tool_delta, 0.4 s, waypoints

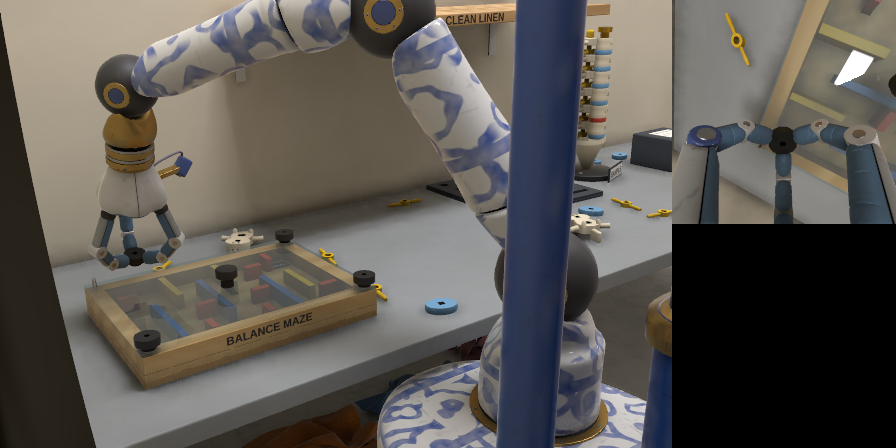R -287 351 923, -14 97 21, 40 25 -88, 24, tips 0 -22 132, 18 9 132, -16 8 132. Base. Camera 433, -1 32 95, 100 3 0

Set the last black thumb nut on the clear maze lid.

R500500500500500500485t500506496i494495496m504496497 B500543500
